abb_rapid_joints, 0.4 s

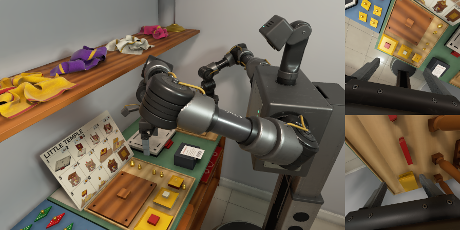R joints 106 80 -133 110 -77 -17 54, 304 -611 105, -13 -28 -95, 91 -40 0, 82. L joints 117 21 -101 102 -84 24 170, 506 149 354, 0 0 -100, 0 -100 0, 110. Torso joints 778. Base. Camera 295 819 884, 16 -84 -51, -98 -19 0
T_ROB_R: MoveAbsJ [105.5,80.2,-133.0,109.9,-77.4,-17.3,53.9], vmax, fine, tool0;
T_ROB_R: g_MoveTo 82.0;
T_ROB_L: MoveAbsJ [116.9,20.6,-100.9,102.1,-83.7,24.4,170.5], vmax, fine, tool0;
T_ROB_L: g_MoveTo 110.0;
Set_torso [778.3];
Set_base [0.0,0.0,0.0];

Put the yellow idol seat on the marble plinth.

T_ROB_R: MoveAbsJ [96.3,84.4,-127.6,102.7,-71.1,-24.7,34.1], vmax, fine, tool0;
T_ROB_L: MoveAbsJ [117.0,20.7,-100.9,102.0,-83.7,24.4,170.3], vmax, fine, tool0;
Set_base [0.1,0.0,0.0];
